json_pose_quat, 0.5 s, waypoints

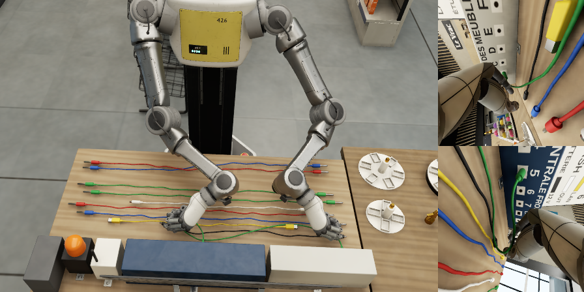R 699 -108 46, -17 -83 -53, 98 -21 0, 10, tips 15 32 134, 17 70 136, 7 47 80, -11 44 71. L 710 451 45, -2 84 -53, -100 -2 0, 11, tips 15 -32 135, 16 -70 136, 7 -47 80, -11 -43 71. Base. Camera 1385 49 1246, -65 0 -76, -3 100 3
{"right": {"position": [0.699, -0.108, 0.046], "rotation": [0.306, 0.680, 0.551, -0.376], "gripper": 0.010, "thumb": [0.015, 0.032, 0.134], "index": [0.017, 0.070, 0.136], "middle": [0.007, 0.047, 0.080], "ring": [-0.011, 0.044, 0.071]}, "left": {"position": [0.710, 0.451, 0.045], "rotation": [0.338, -0.627, 0.612, 0.344], "gripper": 0.011, "thumb": [0.015, -0.032, 0.135], "index": [0.016, -0.070, 0.136], "middle": [0.007, -0.047, 0.080], "ring": [-0.011, -0.043, 0.071]}, "base": [0.000, 0.000, 0.000]}

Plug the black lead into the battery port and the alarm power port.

{"right": {"position": [0.699, -0.111, 0.045], "rotation": [0.306, 0.679, 0.551, -0.376], "thumb": [0.016, 0.032, 0.134], "index": [0.016, 0.070, 0.136]}, "left": {"position": [0.711, 0.452, 0.044], "rotation": [0.339, -0.626, 0.613, 0.344], "index": [0.016, -0.070, 0.135], "middle": [0.006, -0.047, 0.079], "ring": [-0.011, -0.043, 0.070]}}
